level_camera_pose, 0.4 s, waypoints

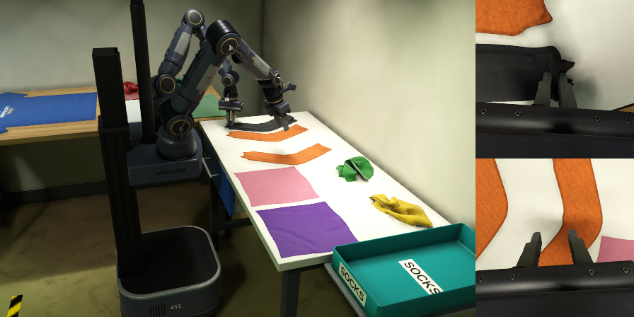R 189 635 1598, 29 94 18, 51 0 -86, 39. L -30 751 1919, 0 100 0, -97 0 26, 10. Base. Camera 1568, 0 44 90, 100 -1 0
R547659649529594518551500414039 L493688730500600500403500526010 B500500500

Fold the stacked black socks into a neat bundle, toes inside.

L494688730500600500403500526007
